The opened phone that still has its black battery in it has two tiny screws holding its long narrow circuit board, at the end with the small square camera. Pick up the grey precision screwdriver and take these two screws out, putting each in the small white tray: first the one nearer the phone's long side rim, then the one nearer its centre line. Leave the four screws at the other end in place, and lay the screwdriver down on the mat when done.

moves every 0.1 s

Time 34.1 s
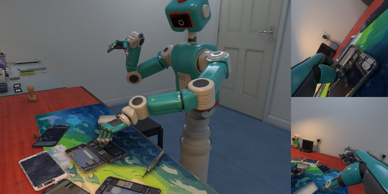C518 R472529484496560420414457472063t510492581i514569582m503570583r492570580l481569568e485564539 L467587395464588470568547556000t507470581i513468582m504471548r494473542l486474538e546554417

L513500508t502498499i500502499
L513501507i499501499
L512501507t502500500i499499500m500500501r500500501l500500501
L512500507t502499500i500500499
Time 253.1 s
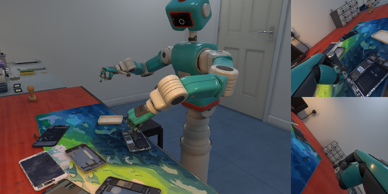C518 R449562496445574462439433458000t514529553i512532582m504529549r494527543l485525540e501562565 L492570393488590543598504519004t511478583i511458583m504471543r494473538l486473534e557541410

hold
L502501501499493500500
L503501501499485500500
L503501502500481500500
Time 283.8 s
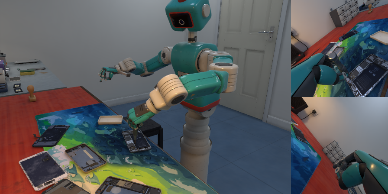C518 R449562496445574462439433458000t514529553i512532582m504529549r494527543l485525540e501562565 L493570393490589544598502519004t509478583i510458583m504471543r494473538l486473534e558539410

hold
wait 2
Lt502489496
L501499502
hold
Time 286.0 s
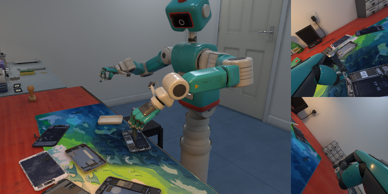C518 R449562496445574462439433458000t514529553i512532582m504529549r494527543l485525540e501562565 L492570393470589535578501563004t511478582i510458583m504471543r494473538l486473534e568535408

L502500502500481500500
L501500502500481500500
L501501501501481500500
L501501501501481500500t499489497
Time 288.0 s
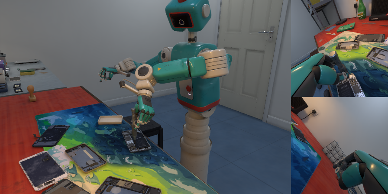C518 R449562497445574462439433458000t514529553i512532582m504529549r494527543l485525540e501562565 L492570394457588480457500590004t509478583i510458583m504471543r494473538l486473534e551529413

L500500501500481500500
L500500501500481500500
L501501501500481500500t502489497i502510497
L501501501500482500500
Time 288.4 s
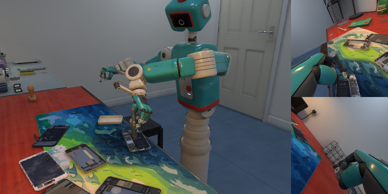C518 R448562496445574462439433458000t514529553i512532582m504529549r494527543l485525540e501562565 L491570394464588469434500575004t509478583i510458583m504471543r494473538l486473534e544531417

L501500501500482500500
L501500500500482500500
L501500500500489500500
L501500500500496500500
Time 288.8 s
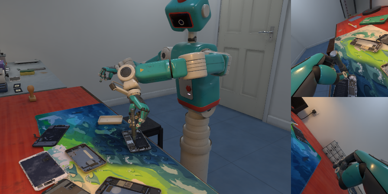C518 R448563497445574462439433458000t514529553i512532582m504529549r494527543l485525540e501562565 L491570394472588461419500558004t510478583i511458583m504471543r494473538l486473534e538532421

L502500500
hold
hold
L502498500
L502496500500502501500
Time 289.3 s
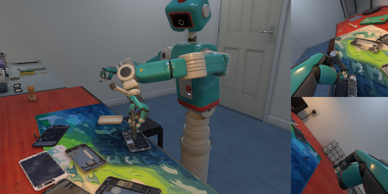C518 R448562496445574462439433458000t514529553i512532582m504529549r494527543l485525540e501562565 L491570394472588461419500558004t510478583i511458583m504471543r494473538l486473534e538532421

L503496500500514501500
Re499501499 L504497499500527500500e522492486
L504498499500534500500e528492484
L504499499500536500500e529496485
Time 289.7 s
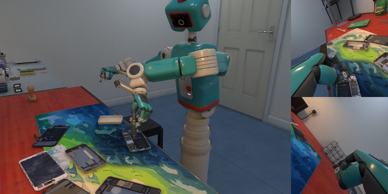C518 R449562496445574462439433458000t514529553i512532582m504529549r494527543l485525540e501562565 L492569393461588472441500581004t510478583i511458583m504471543r494473538l486473534e546529415

L503499499500536500500e530498487
L503499499500535500500
L502499499500535500500
L502500498500535500500
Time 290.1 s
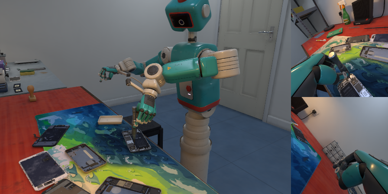C518 R449562496445574462439433458000t514529553i512532582m504529549r494527543l485525540e501562565 L492569394453588495490500599004t510478583i511458583m504471543r494473538l486473534e560529410

L502500498499535500500
L502500499500535500500t502489496
L501500499500536500500
L501499499500536500500
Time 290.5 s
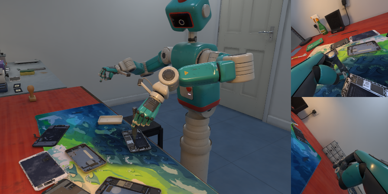C518 R449562496445574462439433458000t514529553i512532582m504529549r494527543l485525540e501562565 L492569393457588519540500592004t510478583i511458583m504471543r494473538l486473534e569532409

L501499499499535500500
L501499499499535500500
L500500499499535500500
L500500499499536500500
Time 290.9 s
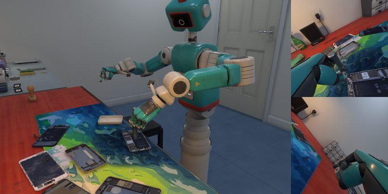C518 R449562496445574462439433458000t514529553i512532582m504529549r494527543l485525540e501562565 L493569393471588537579500561004t510478582i511458583m504471543r494473538l486473534e568534408

L500500500500536501500
L500500502500534501500
L500500503500522501500
L501499503500509501500
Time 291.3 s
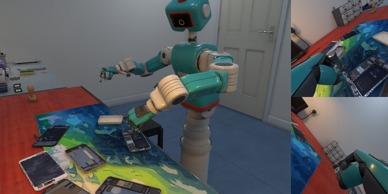C518 R448562496445574462439433458000t514529553i512532582m504529549r494527543l485525540e501562565 L492570393489588546598501521004t510478582i511458583m504471543r494473538l486473534e557539410

hold
hold
hold
L501499501499500499500
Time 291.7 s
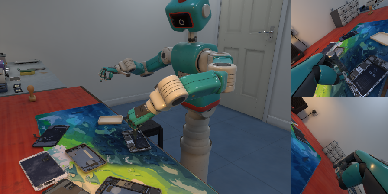C518 R449562496445574462439433458000t514529553i512532582m504529549r494527543l485525540e501562565 L492570393489588546598502520004t510478582i511458583m504471543r494473538l486473534e557539410

L500499500498500498500
hold
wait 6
L502499502
Lt503489497
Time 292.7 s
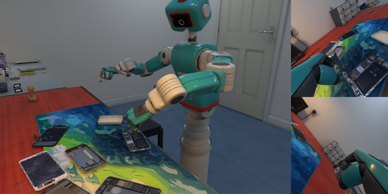C518 R449562496445574462439433458000t514529553i512532582m504529549r494527543l485525540e501562565 L492570392491589545598500520004t510478582i511458583m504471543r494473538l486473534e556538411

hold
hold
L501500502
L501500503
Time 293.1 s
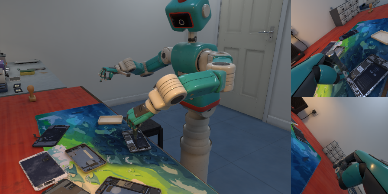C518 R449562496445574462439433458000t514529553i512532582m504529549r494527543l485525540e501562565 L492570392491589545598500520004t512478583i511458583m504471543r494473538l486473534e556538411

Lt500489496
L501500502
L501501502
L501502502
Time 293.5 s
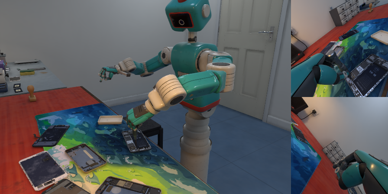C518 R449562496445574462439433458000t514529553i512532582m504529549r494527543l485525540e501562565 L492570393491589545598500520004t512478583i511458583m504471543r494473538l486473534e556539411

hold
L502500501
hold
Lt499490497
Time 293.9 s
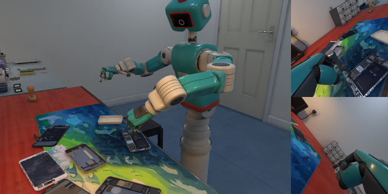C518 R449562496445574462439433458000t514529553i512532582m504529549r494527543l485525540e501562565 L492571393491589545598500520003t512478582i511458583m504471543r494473538l486473534e556539411

hold
hold
L501498502
L501496502
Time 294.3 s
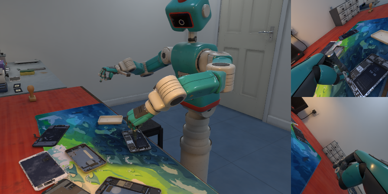C518 R449562496445574462439433458000t514529553i512532582m504529549r494527543l485525540e501562565 L492570393491589545598500520004t511478583i511458583m504471543r494473538l486473534e556539411

L501496501
L500497500
hold
L501499501
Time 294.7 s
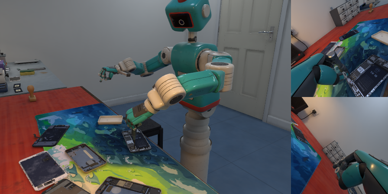C518 R449562496445574462439433458000t514529553i512532582m504529549r494527543l485525540e501562565 L492569392491589545598500520004t510478583i511458583m504471543r494473538l486473534e555538411

hold
Lt502489497i500511496
hold
hold
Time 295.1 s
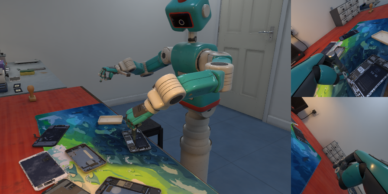C518 R449562496445574462439433458000t514529553i512532582m504529549r494527543l485525540e501562565 L492569392491589545598500520004t510478583i510458583m504471543r494473538l486473534e555538411

L503499503
L504499504
hold
hold
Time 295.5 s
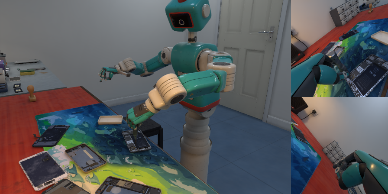C518 R449562496445574462439433458000t514529553i512532582m504529549r494527543l485525540e501562565 L492569393491589545598500520004t511478583i510458583m504471543r494473538l486473534e556538410

hold
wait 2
L500500502
L499500502
Lt500489496i502511497
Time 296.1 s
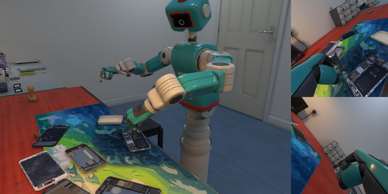C518 R449562496445574462439433458000t514529553i512532582m504529549r494527543l485525540e501562565 L492570393491589545598500520004t511478583i510458583m504471543r494473538l486473534e556538411

L501500501
L502502501
L502503502
hold
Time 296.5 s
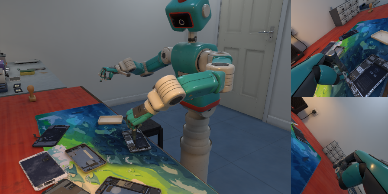C518 R449562496445574462439433458000t514529553i512532582m504529549r494527543l485525540e501562565 L492570393491589545598500520003t511478582i510458583m504471542r494473538l486473534e555539411

L501501501
hold
hold
hold
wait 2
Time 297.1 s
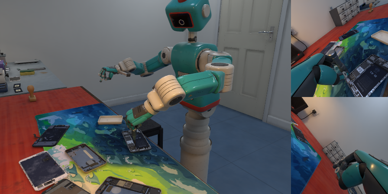C518 R449562496445574462439433458000t514529553i512532582m504529549r494527543l485525540e501562565 L491570393491589545598500520003t511478582i510458583m504471542r494473538l486473534e555539411

L502501501500493501500
L503501501500485501500e516495494
L504501501500482500500t499490497
L503501502500481500500
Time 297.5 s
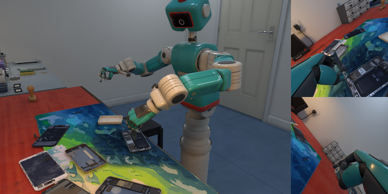C518 R449562496445574462439433458000t514529553i512532582m504529549r494527543l485525540e501562565 L492570393483589543593501536003t511478582i511458583m504471542r494473538l486473534e561537409

L502501502500481501500
L502501502500481501500
L503501501500481500500
L503500502500481500500
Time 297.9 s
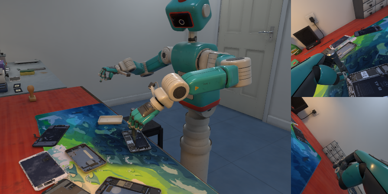C518 R449562496445574462439433458000t514529553i512532582m504529549r494527543l485525540e501562565 L492570393471589537580501560004t510478582i511458583m504471542r494473538l486473534e567534409

L502501502500481501500
L502501502500481501500e500491501
L502501502500481500500
L502501502500481500500
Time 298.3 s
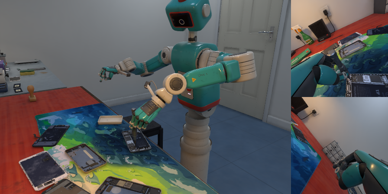C518 R449562496445574462439433458000t514529553i512532582m504529549r494527543l485525540e501562565 L492570393462588527561502579004t510478582i511458583m504471542r494473538l486473534e569531409

L502501502500481501500
L502500502499481501500
L501500502499481500500
L501500502500481500500e488495502
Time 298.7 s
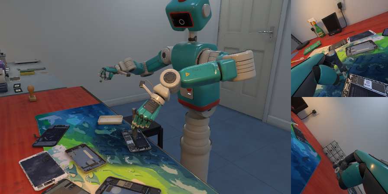C518 R449562496445574462439433458000t514529553i512532582m504529549r494527543l485525540e501562565 L492570393456588516538503593004t510478582i511458583m504471542r494473538l486473534e568530409

L501501502500481501500
L502500501499481501500
L501500502499481500500
L501500502500481500500
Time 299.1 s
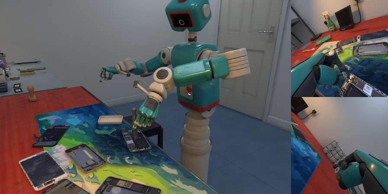C518 R449562496445574462439433458000t514529553i512532582m504529549r494527543l485525540e501562565 L492570393453588503511503599004t510478582i511458583m504471542r494473538l486473534e564529410

L501500502500481500500
L501501501500481500500
L501501501500481500500
L501500502500481500500
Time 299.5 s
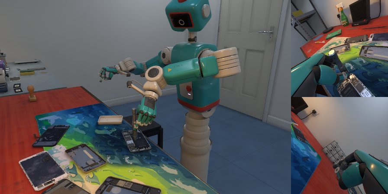C518 R449562496445574462439433458000t514529553i512532582m504529549r494527543l485525540e501562565 L492570393454588490484503599004t510478582i511458583m504471542r494473538l486473534e557528411

L500500502500481500500
L500501501500481500500
L501500501500481500500e481500508
L501500502500482501500
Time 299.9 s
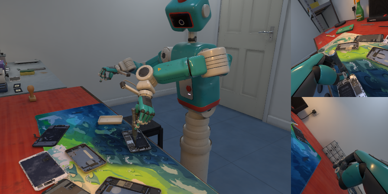C518 R448562496445574462439433458000t514529553i512532582m504529549r494527543l485525540e501562565 L492570394458588478458503591004t510478582i511458583m504471542r494473538l486473534e550528414

L501501501500482500500
L500501501500481500500
L500500501501481500500
L500500500501481500500
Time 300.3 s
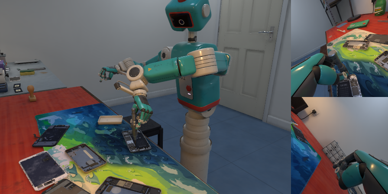C518 R448562497445574462439433458000t514529553i512532582m504529549r494527543l485525540e501562565 L492570394466588468435503576004t510478582i511458583m504471542r494473538l486473534e543529417

L501501500500481500500
L501501501500483500500
L501500501500489501500
hold
